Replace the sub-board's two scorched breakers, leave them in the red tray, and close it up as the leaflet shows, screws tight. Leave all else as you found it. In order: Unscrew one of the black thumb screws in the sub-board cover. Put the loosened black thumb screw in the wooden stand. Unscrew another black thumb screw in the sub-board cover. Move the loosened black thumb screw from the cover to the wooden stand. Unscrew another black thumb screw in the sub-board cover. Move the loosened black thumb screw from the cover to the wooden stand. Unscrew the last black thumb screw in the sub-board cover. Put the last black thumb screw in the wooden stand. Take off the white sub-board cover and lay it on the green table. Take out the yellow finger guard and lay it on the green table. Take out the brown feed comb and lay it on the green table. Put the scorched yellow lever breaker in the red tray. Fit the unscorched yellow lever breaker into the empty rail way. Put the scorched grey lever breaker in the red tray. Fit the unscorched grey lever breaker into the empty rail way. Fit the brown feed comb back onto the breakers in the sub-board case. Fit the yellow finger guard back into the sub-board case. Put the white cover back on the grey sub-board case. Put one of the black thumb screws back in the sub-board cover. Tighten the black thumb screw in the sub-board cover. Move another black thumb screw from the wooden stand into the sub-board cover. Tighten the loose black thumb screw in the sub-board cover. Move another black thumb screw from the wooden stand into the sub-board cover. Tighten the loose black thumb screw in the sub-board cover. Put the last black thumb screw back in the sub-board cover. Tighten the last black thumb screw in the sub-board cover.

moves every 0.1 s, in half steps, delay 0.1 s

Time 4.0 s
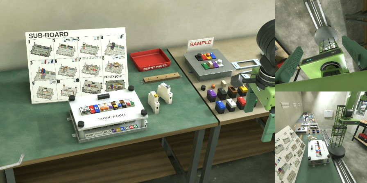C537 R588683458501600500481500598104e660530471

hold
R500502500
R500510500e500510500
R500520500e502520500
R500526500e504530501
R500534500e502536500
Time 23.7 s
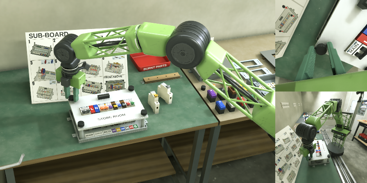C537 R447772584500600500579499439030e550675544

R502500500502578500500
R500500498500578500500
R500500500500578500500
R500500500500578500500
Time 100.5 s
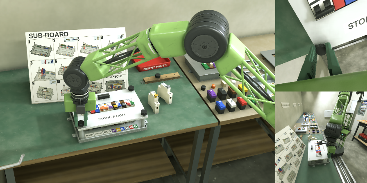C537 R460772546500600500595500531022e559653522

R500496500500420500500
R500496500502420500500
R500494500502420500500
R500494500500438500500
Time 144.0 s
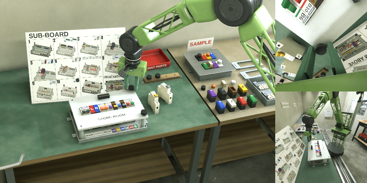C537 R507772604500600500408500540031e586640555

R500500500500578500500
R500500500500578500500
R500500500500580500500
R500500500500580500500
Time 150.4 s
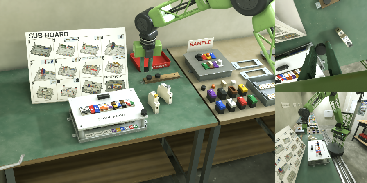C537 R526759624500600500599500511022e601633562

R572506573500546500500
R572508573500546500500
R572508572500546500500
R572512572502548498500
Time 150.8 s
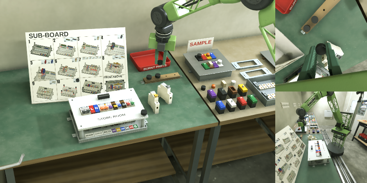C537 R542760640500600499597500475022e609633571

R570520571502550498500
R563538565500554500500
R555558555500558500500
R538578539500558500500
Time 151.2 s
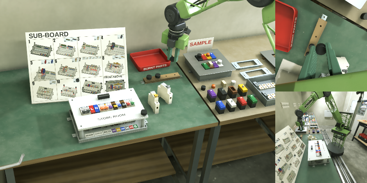C537 R555767653500600499582500443022e614636579

R521584523500552500500
R510574510502534498500
R504550501502518500500
R500522500
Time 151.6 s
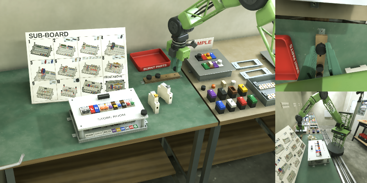C537 R559783657500600500559500419022e612643588

R500508500500502500500
hold
hold
hold
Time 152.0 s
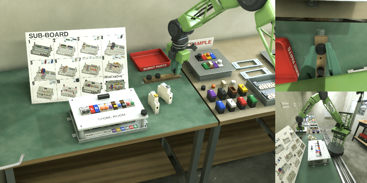C537 R559785657500600500557500418022e612645589

R500502500
R498508502
R498510500
R500510500
R502508500
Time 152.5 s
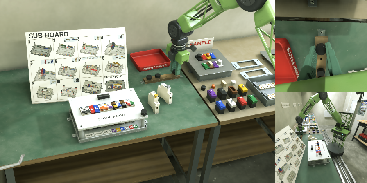C537 R559787657500600500557500418022e611646590

R500508500
R500504500
R500502500
hold
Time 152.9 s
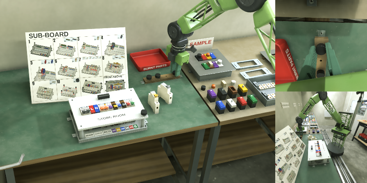C537 R559788658500600500557500418022e611646590

hold
R500502500500500500510
hold
hold
hold
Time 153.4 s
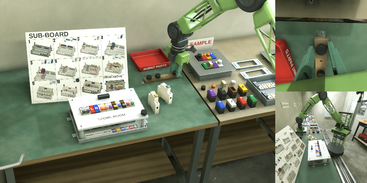C537 R559788658500600500557500418032e611646590

hold
hold
R500474500500502500500
R498446498500504500500
R496420489500512500500
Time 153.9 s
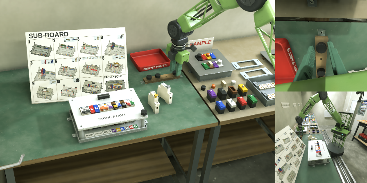C537 R559782657500600500556500417032e612643588

R490412479500520500500
R483414457500522500500
R473430437500524500500
R465452420500524500500
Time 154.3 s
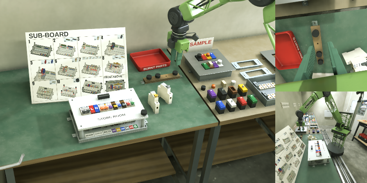C537 R555764648500600500541500409032e615633576

R462470412498522500500
R459482407498520500500
R459488407500520500500
R460490405500518500500
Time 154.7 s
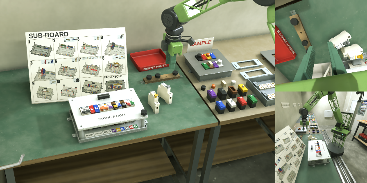C537 R546759628500600500526500403032e613627563

R459490407498518500500
R459490407498520500500
R460490405500520500500
R460490405500518500500
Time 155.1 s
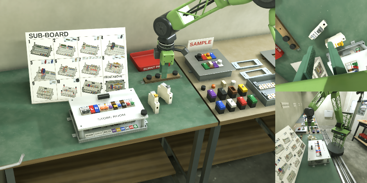C537 R537757607500600500511500401032e609623551

R459490407498518500500
R459488407498518502500
R457490406500518502500
R460492405500520500500
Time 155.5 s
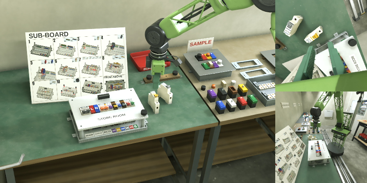C537 R530755589500600500499500400032e607620542

R461498407500520500500
R465524418500522500500
R472550434498524500500
R482562463498518500500
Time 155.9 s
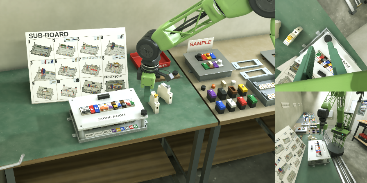C537 R522758569500600500482500402032e603620532

R494554488500510502500
R500530500
R500508500
hold
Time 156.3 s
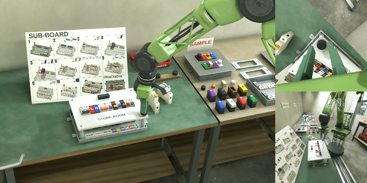C537 R520767566500600500475500403032e596624532

hold
R500512500
R500524498
R500526500
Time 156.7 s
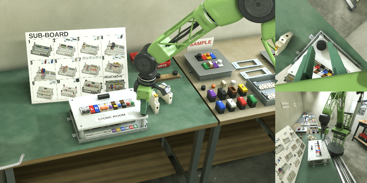C537 R520769566500600500476500403032e596624532

R500520500
R500512500
hold
hold
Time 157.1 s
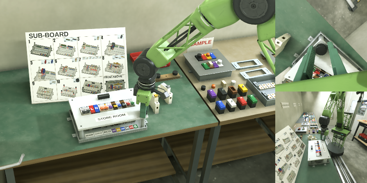C537 R520773566500600500476500403032e593626533

R500500500500500500478
hold
hold
hold
hold
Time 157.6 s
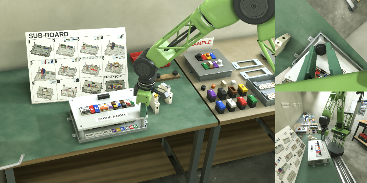C537 R520773566500600500476500403024e593626533

hold
hold
hold
R500498500500468500500
R500498500500434500500
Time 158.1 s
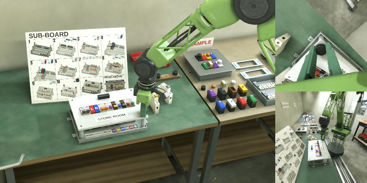C537 R520773566500600500479500402023e593626533

R500498500500422498500
R500498500500420498500
R500498500500420500500
R500498500500420500500
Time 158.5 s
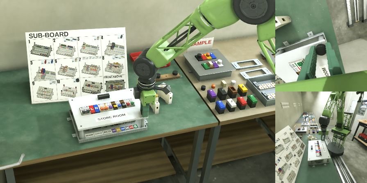C537 R520773566500600500530500405023e593626533

R500498500500422500500
R500498500500422500500
R500498500500420500500
R500498500500420500500
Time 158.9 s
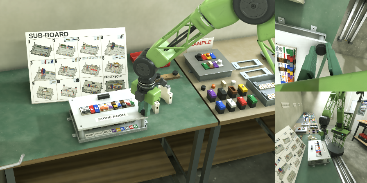C537 R520773566500600500584500445023e593626533

R500498500500422500500
R500498500500422500500
R500498500500422500500
R500498500500422500500
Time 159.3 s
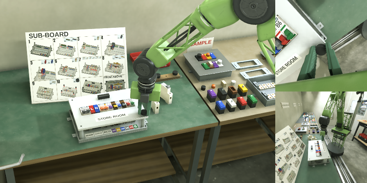C537 R520773566500600500600500503023e593626533

R500498498500420500500
R500498500500420500500
R500498500500422500500
R500498500502422500500
